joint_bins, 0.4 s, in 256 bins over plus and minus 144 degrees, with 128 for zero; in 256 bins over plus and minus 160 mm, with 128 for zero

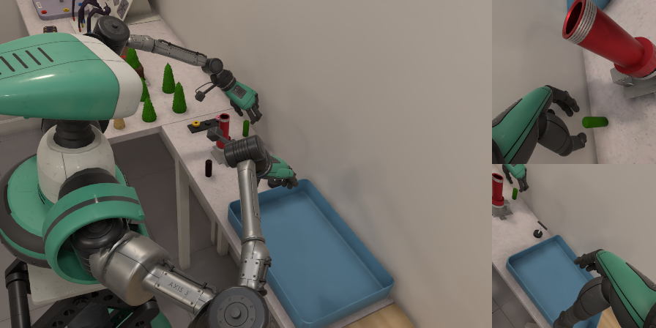R joints 102 62 -78 132 -103 76 -131, 418 -117 265, 0 0 -100, 92 40 0, 96, tips 15 -12 123, 21 106 124, 4 106 125, -13 107 122, -28 104 102. L joints -66 119 46 77 139 -28 -83, 610 389 83, 36 21 -91, -49 87 1, 38, tips 15 -21 124, 24 -73 125, 6 -73 125, -10 -40 66, -22 -39 60. Torso joints 267. Base. Camera 8 -799 1057, 34 66 -67, 91 -40 7

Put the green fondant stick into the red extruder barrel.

128 128 128 128 128 128 128 255 128 128 128 128 128 128 128 128 128 128 128 128 128 128 128 129 131 122 127 139 131 120 83 128 127 128 128 130 128 128 130 128 128 128 128 128 128 128 127 128 128 128
